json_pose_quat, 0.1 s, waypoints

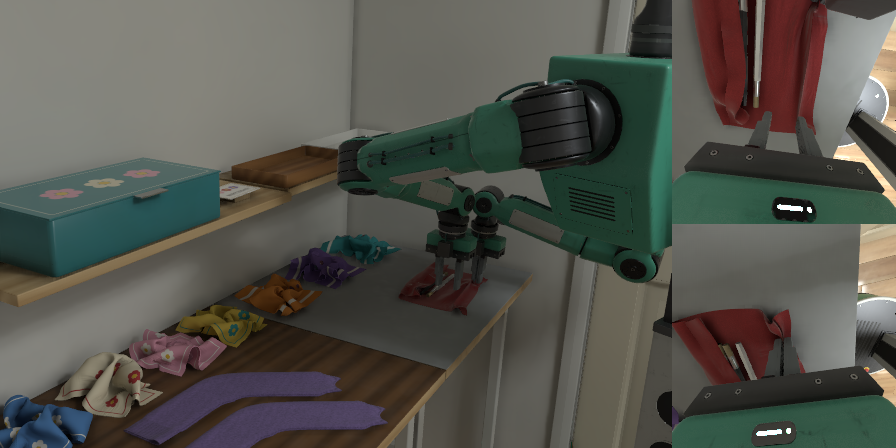R 532 -217 19, 5 1 -100, -96 -29 -5, 2. L 503 -64 52, 0 1 -100, -96 -29 -1, 36. Base. Camera -526 1200 689, 72 -63 -30, -65 -76 3
{"right": {"position": [0.532, -0.217, 0.019], "rotation": [0.020, -0.802, 0.597, -0.018], "gripper": 0.002}, "left": {"position": [0.503, -0.064, 0.052], "rotation": [0.004, -0.802, 0.598, 0.001], "gripper": 0.036}, "base": [0.000, 0.000, 0.000]}

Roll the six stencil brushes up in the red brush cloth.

{"right": {"position": [0.532, -0.217, 0.018], "rotation": [0.073, -0.798, 0.595, -0.055], "gripper": 0.000}, "left": {"position": [0.529, -0.068, 0.056], "rotation": [-0.001, -0.801, 0.599, 0.002], "gripper": 0.060}}
